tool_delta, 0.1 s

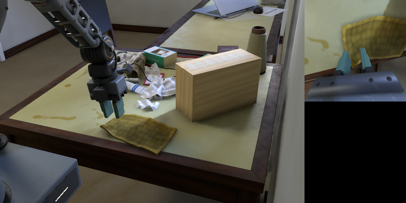R -131 477 814, 14 99 -5, 91 -15 -38, 27. Camera 1256, -2 48 88, 100 4 0

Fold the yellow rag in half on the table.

R492519471503500500510
